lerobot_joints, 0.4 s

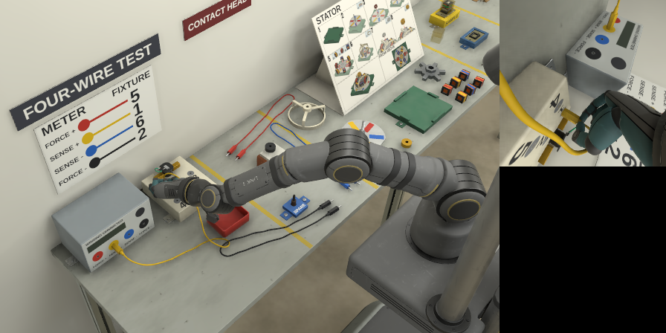R joints -47 59 -9 71 -114 32 64, 637 332 73, 78 -47 -41, 53 85 2, 0, tips 14 32 90, 15 46 92, 6 38 53. Torso joints 503. Base. Camera -195 863 1130, 49 -49 -72, -71 -70 -1
{"j1.pos": -46.5, "j2.pos": 58.9, "j3.pos": -9.1, "j4.pos": 71.2, "j5.pos": -114.0, "j6.pos": 31.8, "j7.pos": 63.8, "grip.pos": 0, "thumb_x.pos": 14.3, "thumb_y.pos": 32.0, "thumb_z.pos": 90.0, "index_x.pos": 15.5, "index_y.pos": 45.7, "index_z.pos": 92.4, "middle_x.pos": 5.6, "middle_y.pos": 37.6, "middle_z.pos": 53.2, "t1.pos": 502.9, "forward.pos": 0.0, "left.pos": 0.0, "turn_left.pos": 0.0}

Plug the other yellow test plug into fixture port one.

{"j1.pos": -46.6, "j2.pos": 58.7, "j3.pos": -9.1, "j4.pos": 71.5, "j5.pos": -114.2, "j6.pos": 31.8, "j7.pos": 64.0, "grip.pos": 12, "thumb_x.pos": 14.4, "thumb_y.pos": 24.1, "thumb_z.pos": 90.8, "index_x.pos": 14.5, "index_y.pos": 54.2, "index_z.pos": 91.3, "middle_x.pos": 5.6, "middle_y.pos": 36.3, "middle_z.pos": 60.9, "t1.pos": 502.9, "forward.pos": -0.1, "left.pos": 0.1, "turn_left.pos": 0.0}
